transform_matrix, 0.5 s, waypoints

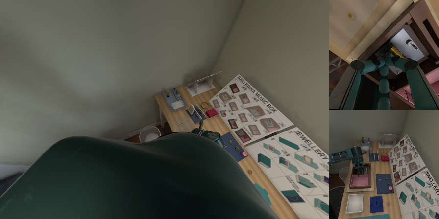R 342 -73 826, 0 0 -100, -38 -93 0, 1, tips 0 -7 151, 9 5 151, -8 5 151. Base. Camera 87 30 1607, 43 22 -88, 45 -89 0
matrix: 0.925 -0.379 0.003 0.342 -0.379 -0.925 0.001 -0.073 0.002 -0.002 -1.000 0.826; gripper: 0.001; thumb: 0.000 -0.007 0.151; index: 0.009 0.005 0.151; middle: -0.008 0.005 0.151
base: 0.000 0.000 0.000

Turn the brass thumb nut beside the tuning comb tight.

matrix: 0.723 -0.691 0.003 0.342 -0.691 -0.723 0.000 -0.073 0.002 -0.002 -1.000 0.824; gripper: 0.011; thumb: 0.000 0.009 0.140; index: -0.015 -0.008 0.134; middle: 0.014 -0.008 0.133
